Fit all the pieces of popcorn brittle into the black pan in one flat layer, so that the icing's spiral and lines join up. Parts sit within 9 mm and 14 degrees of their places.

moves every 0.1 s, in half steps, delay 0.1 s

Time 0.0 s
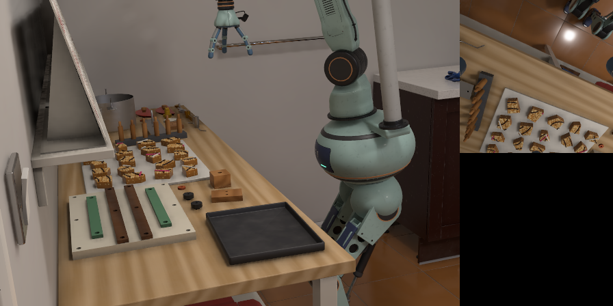C516 R499557783500600499517499401142t500418647i571541647m429541647e572478740

hold
B502502500
B507507500
B513513500
B519520500
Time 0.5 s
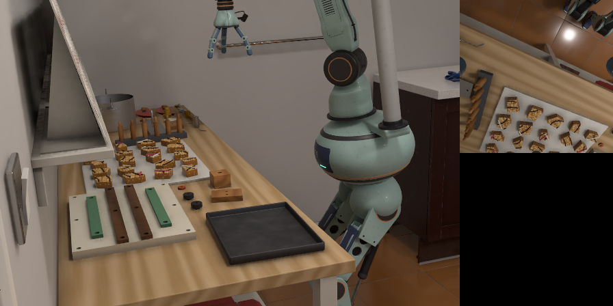C516 R497557780500600499517499401142t500418647i571541647m429541647e570478737

B524526500
B528529500
B531532500
B532533500
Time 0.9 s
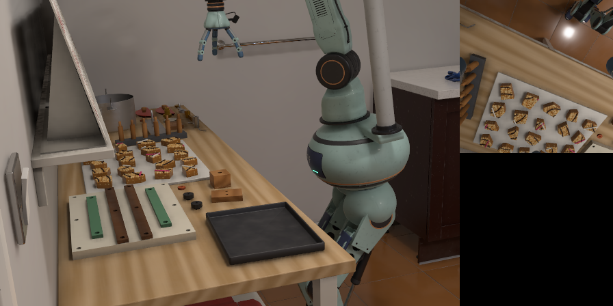C516 R487557765500600499517499401142t500418647i571541647m429541647e560478723

B531533499
B530532499
B528529500
B524524500
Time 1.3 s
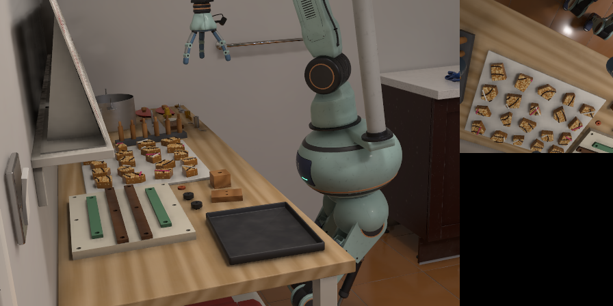C516 R476557748500600500517500401142t500418647i571541647m429541647e549478706

B518519500
B512514500
B506507500
hold
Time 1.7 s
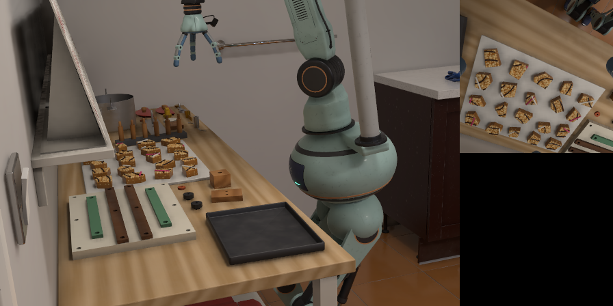C516 R471557741500600500517500401142t500418647i571541647m429541647e544478699

hold
hold
hold
hold
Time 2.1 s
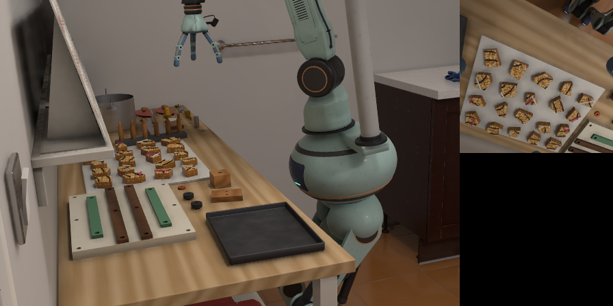C516 R471557742500600499517499401142t500418647i571541647m429541647e544478699

hold
hold
R489504491502504496500
R473508479503508492500
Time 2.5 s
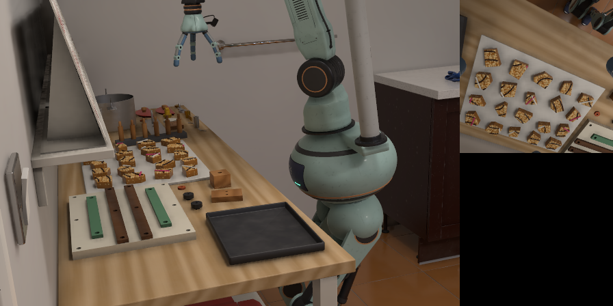C516 R470558741501600500516500401142t500418647i571541647m429541647e543478700

R458514469504514485500
R445518460508518481500
R432524447509522477500
R422528438511526475500
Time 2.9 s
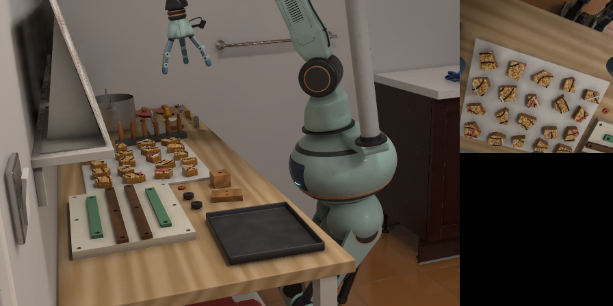C516 R459561732516599504503504400142t500418647i571541647m429541647e530483702

R416528437515526472500
R418526439515526474500
R431524445514522478500
R447518458512516483500
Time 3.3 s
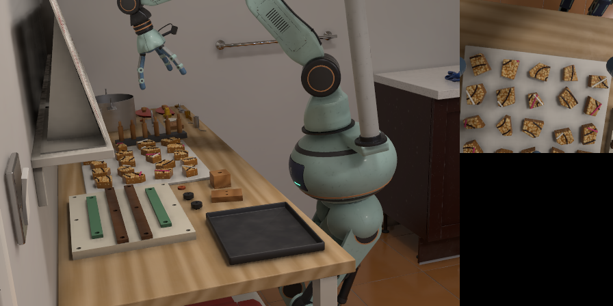C516 R443567719536593511486517402142t500418647i571541647m429541647e505498701

R462510470509512487500
R476506483505508491500
R489502493502504498500
hold
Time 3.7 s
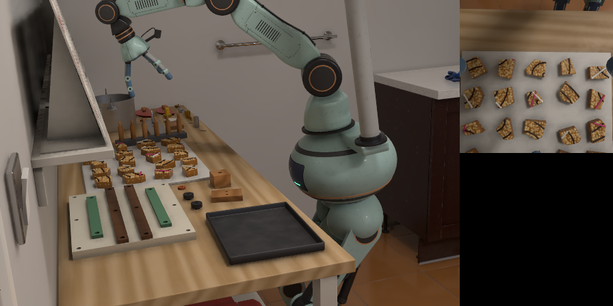C516 R437568715543589513481523405142t500418647i571541647m429541647e496508699

hold
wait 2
Rt500495498i504503498m496503498
Rt500486492i513507493m487507493
Rt500478485i520512486m480512486
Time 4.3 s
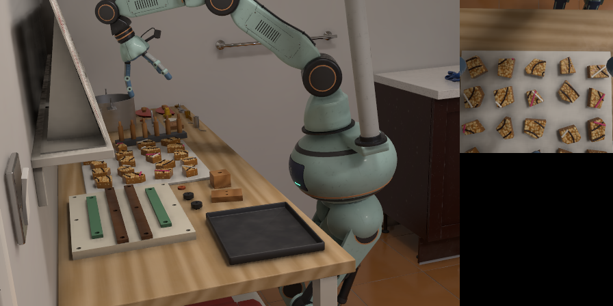C516 R437568715543589513481523404142t500416646i573542646m427542646e496508699

Rt500477483i520512484m480512484
Rt500485487i514508487m486508487
hold
Rt500499498
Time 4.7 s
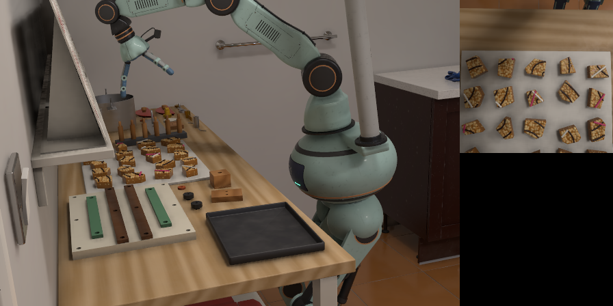C516 R437568715543589513481523404142t500391628i593554630m407554630e496508699

hold
Ri502501498m498501498
Rt500503503i499499501m501499501
Rt500512511i491495508m509495508
Rt500521516i483490513m517490513
Rt500523516i480488515m520488515
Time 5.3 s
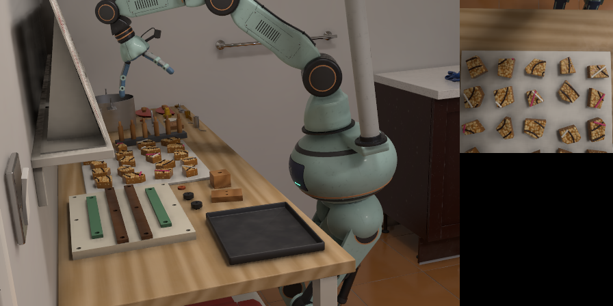C516 R437568715543589513481523404142t500398634i589552634m411552634e496508699

Ri485491510m515491510
Ri491495505m509495505
hold
hold
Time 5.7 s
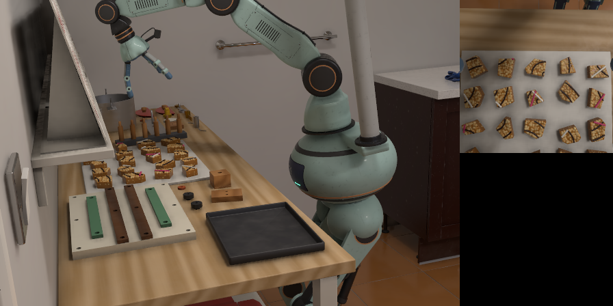C516 R437568715543589513481523404142t500417647i572541646m428541646e496508699

R503508494500502502500t500506500i494497501m506497501
R510518485500504504500t500512500i489494500m511494500
R519530476501508508500i490494500m510494500
R524542467501510512500t500509499i491495499m509495499
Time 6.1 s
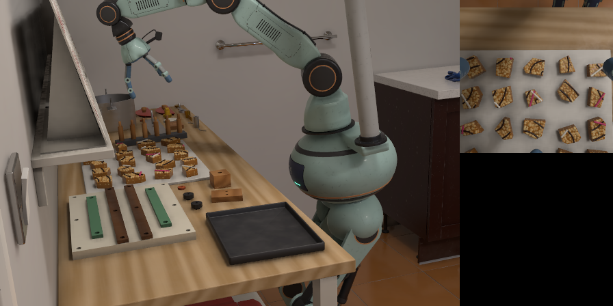C516 R438571713541590512478523405130t500426647i563537647m437537647e499504698

R533554454500514516500t500506500i490494500m510494500
R540566445500516520500t500506500i490494500m510494500
R547578434501520524500t500506500i489494500m511494500
R552586428499522526500t500507500i490494500m510494500
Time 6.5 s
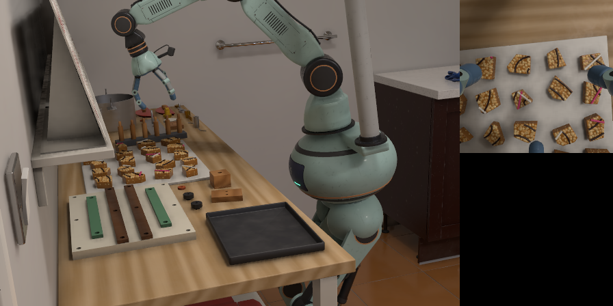C516 R446585702531595509465520409107t500435647i552530647m448530647e510495693

R554586427497524527500t500507500i490494500m510494500
R554588427497524525500t500508500i490494500m510494500
R549580432495522523500t500509500i490494500m510494500
R544570441494520521500t500509500i489494500m510494500
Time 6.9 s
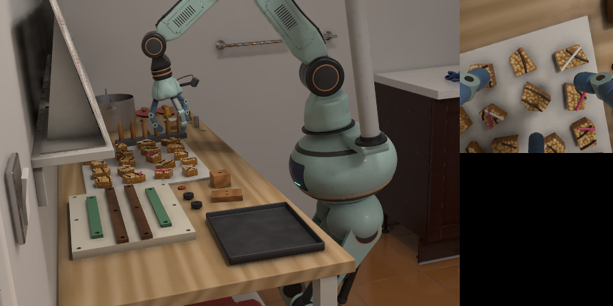C516 R457604686514599504446511416083t500444647i540523647m460523647e518489689

R535556454496516517500t500509500i496498500m504498500
R526542463495512513500t500511500i495498500m505498500
R517528474497508508500t500512500i497498500m503498500
R512516484497504506500t500502499i496498499m504498499
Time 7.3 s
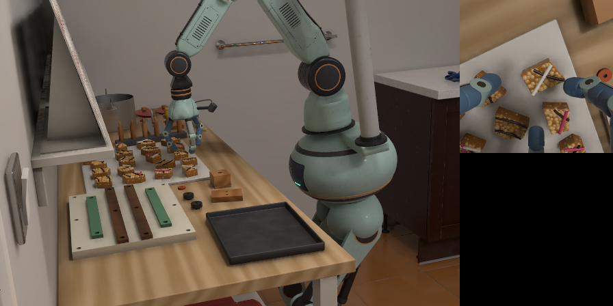C516 R464616676502600501436502423064t500456647i533519647m467519647e519488686

R507508493498502502500t500510497i484491495m516490495
Rt500505499i495497499m505497499
Rt500514498i488493496m512493496
Rt500499501i505503502m495503502
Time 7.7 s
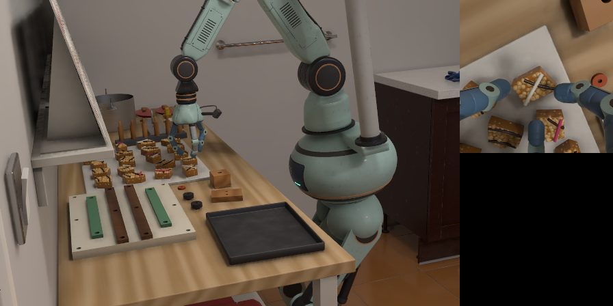C516 R465617674500600500435500424042t500466645i523513644m477513644e519488686

R500504500t500498501i508504502m492505502
R498528502t500495502
R496552502
R496552502
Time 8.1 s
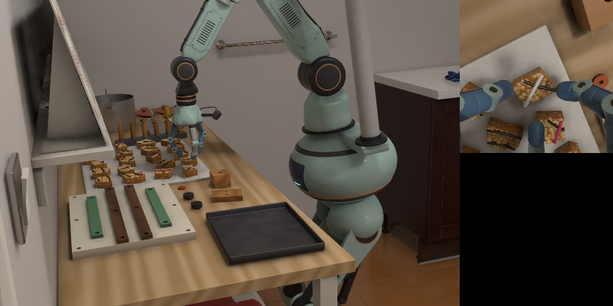C516 R465622675501600500435500424052t500465646i529517646m471517646e515491685

R498538500
R502524500
R502512500
hold
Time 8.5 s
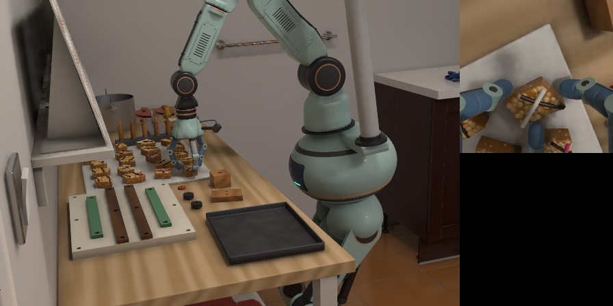C516 R465629675501600500435500424054t500465647i530517646m470518646e511494684

hold
R500500500
hold
Rt500506499i496498500m504498500
Rt500506499
Rt500505500m504498500
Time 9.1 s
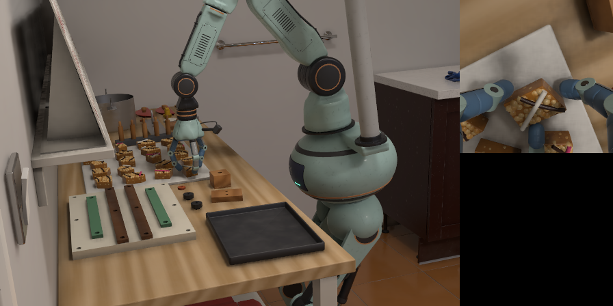C516 R465629675501600500435500424048t500469646i528516646m472517646e511494684

R498500502t500504500i496498500m504498500
Rm504497500
R500494500t500502499i497498499m503497499
R500486500
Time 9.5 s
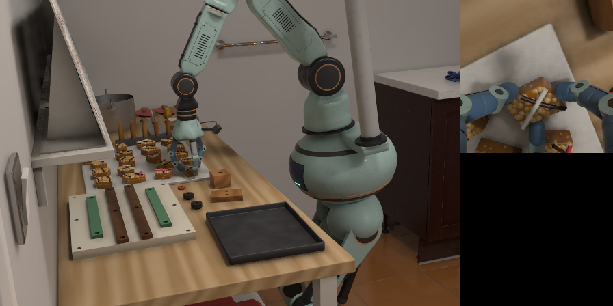C516 R465629675501600500435500424043t500471647i525514646m474516647e511494684

R500476500i498499499
R502468496
R506466479500502500500i499500500
R509468459
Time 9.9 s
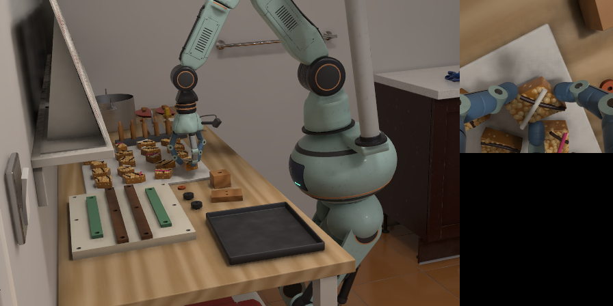C516 R465623673500600500434500424043t500471646i525514646m474515646e516491684

R515470436500502500500
R519474417
R521476401498502500500
R524476393
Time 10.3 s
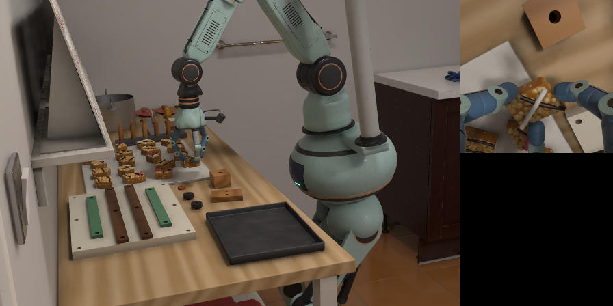C516 R469616656500600500433500425043t500471646i525514646m474515646e521489679

R526478390500502498500
R525480388500504498500
R525482386498504500500
R527482386
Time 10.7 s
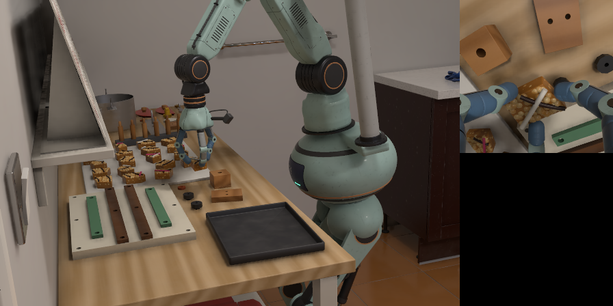C516 R475612631500600501432501427043t500471646i525514646m474515646e524489669

R527484386498502498500
R525486388498502498500
R525486388498502500500
R525488388498504500500
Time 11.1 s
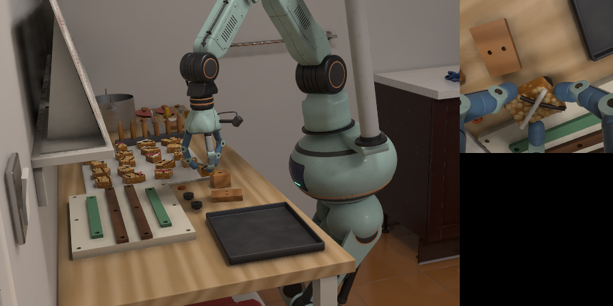C516 R481608606500600500431500428043t500471646i525514646m474515646e525493659

R525492399
R520496411
R516500428498502500500
R514502444
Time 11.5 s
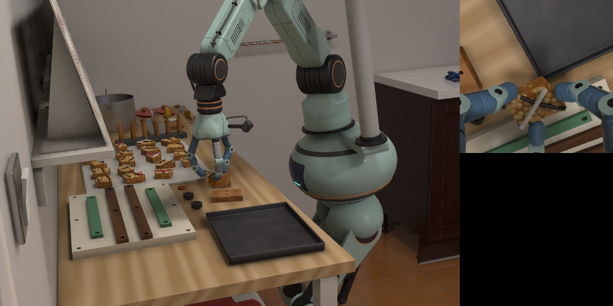C516 R485607586500600500429500430043t500471646i525514646m474515646e525499648

R510502463
R505502477
hold
R500500498
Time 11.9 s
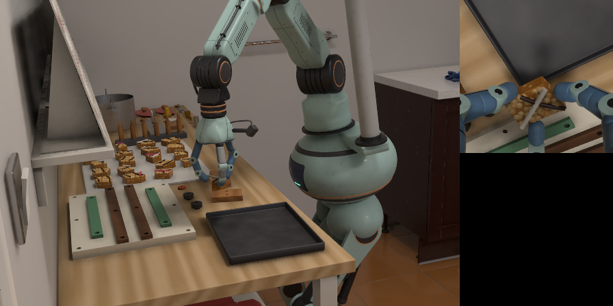C516 R487607581500600500429500430043t500471646i525514646m474515646e526501645

hold
hold
R500520502
R498538502
R498546502
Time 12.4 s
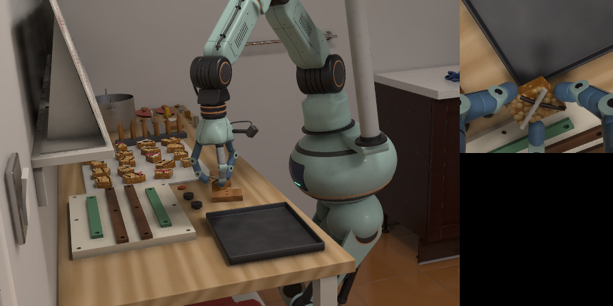C516 R487610581500600500429500430043t500471646i525514646m474515646e525503643

R498544502
R498544504
R498542504
R500538502500498500500
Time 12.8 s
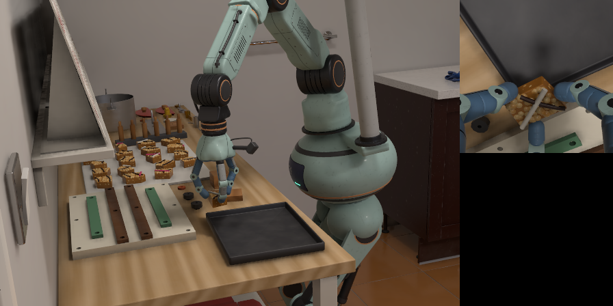C516 R486620581500600500429500430043t500471646i525514646m474515646e522507641

R500532500
R500524500i500499500m502497499
R500518500
R500514498
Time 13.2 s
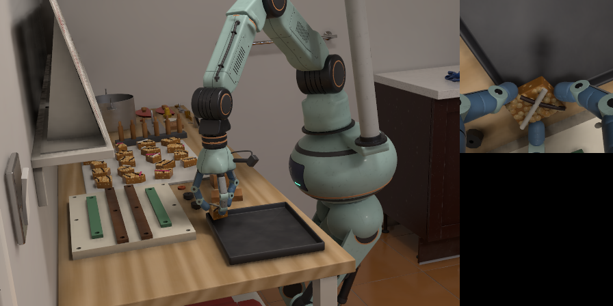C516 R486627582500600500429500429043t500471646i525514646m474515646e521510639

R500510498
R500506500
hold
hold
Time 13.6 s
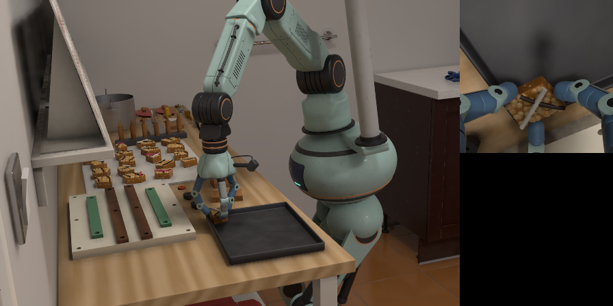C516 R486629581500600500429500429043t500471646i525514646m474515646e520510638

hold
Rt500501500m501499500
Rt500501500m501500500
Rt500498500i502501500m498501500
Rt500496500i504502500m497502500
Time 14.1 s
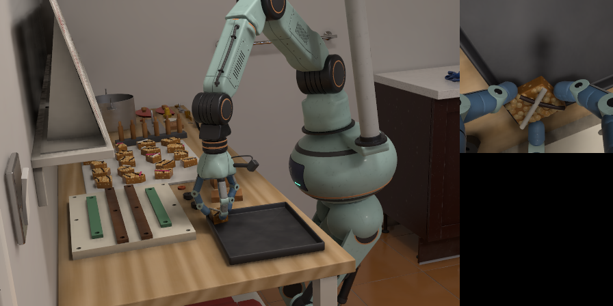C516 R486629581500600500429500429044t500470646i526514646m473516647e520510638

Rm497501500
Ri503502500
Rt500499500i502502500
Rt500499500
R500496500
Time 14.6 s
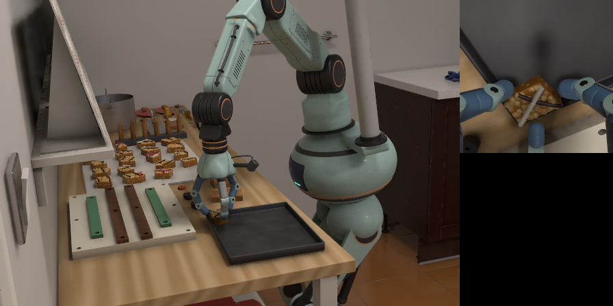C516 R486629581500600500429500429052t500466646i530517646m471517647e520510638

R500486500
R496476504500498500500m499501500
R489468513500494500500
R476466533502484500500
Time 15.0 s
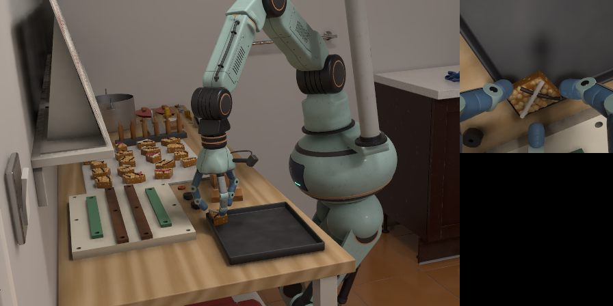C516 R485624583500600500431500428053t500465646i530517646m470517647e521508640

R460472555502472500500
R444480575500462500500
R434484590500454500500
R431486597502450500500
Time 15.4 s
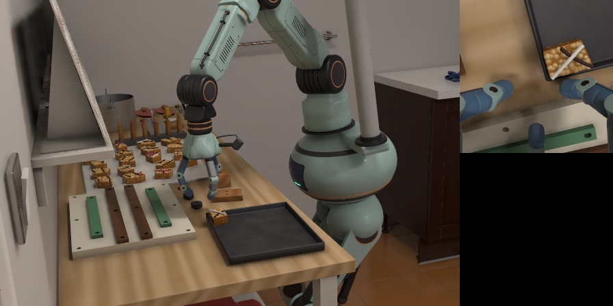C516 R474619598500600500454500411053t500465646i530517646m470518647e518503650

R431490597502450500500
R431492597502450500500
R429494597500450502500
R429496599500448502500
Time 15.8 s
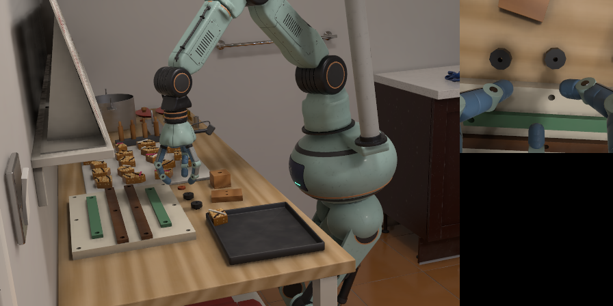C516 R458617620500600499491499400053t500465646i530517646m470518647e512501661

R431498597502450500500
R429498597502450500500
R429500599502448502500
R431502597502450502500
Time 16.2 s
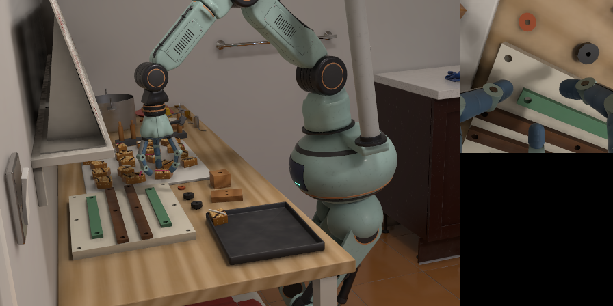C516 R442616641501600499529499404053t500465646i530517646m470518647e505502670

R431502597502450500500
R429504599502448500500
R429506599500448502500
R434508592500452502500
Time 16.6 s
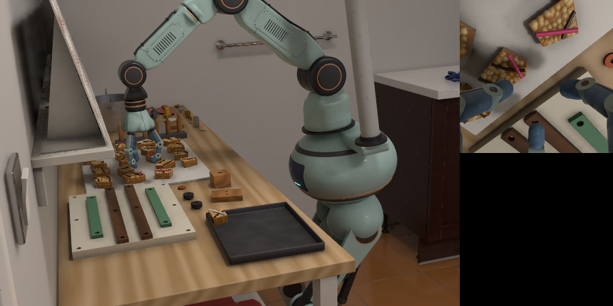C516 R427617663501600499563499423053t500465646i530517646m470518647e497508680

R441508581502458502500
R451510568502464500500
R462510553500472500500
R472510537500480502500
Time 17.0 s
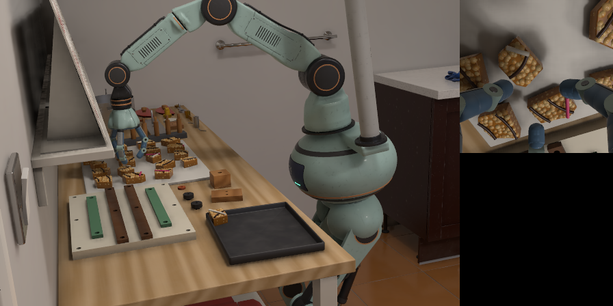C516 R415619678501600499582499443053t500465646i530517646m470518647e490515686

R483506524500488502500
R490504515500492502500
hold
hold
